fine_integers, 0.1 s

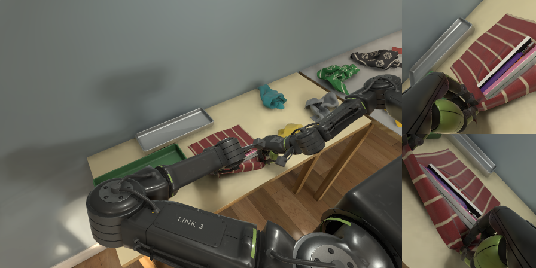R 400 -63 793, 3 0 -100, 98 19 3, 0, tips 17 40 122, 18 54 122, 6 44 69, -10 40 61, -21 40 55. L 422 130 842, -10 2 -99, -99 14 10, 0, tips 20 -49 122, 24 -60 127, 5 -45 121, -11 -43 56, -22 -41 51. Base. Camera 53 390 1515, 59 -32 -74, -50 -87 -2
39970,-6318,79271,19801,24102,371,0,1658,4049,12152,1792,5388,12233,630,4352,6868,-993,4024,6098,-2090,4035,5512,42217,12981,84203,20191,-23223,-1219,0,2016,-4908,12184,2420,-6042,12682,527,-4499,12078,-1051,-4285,5592,-2225,-4146,5055,0,0,0

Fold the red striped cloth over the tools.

39936,-6261,79073,19797,24109,363,36,1702,5197,11753,1894,4288,11837,630,4354,6567,-991,4069,5806,-2090,3981,5372,42211,12973,84210,20189,-23223,-1221,0,1716,-5784,11767,2155,-4623,12179,542,-4525,12074,-1070,-4302,5579,-2167,-4145,5093,-4,7,2
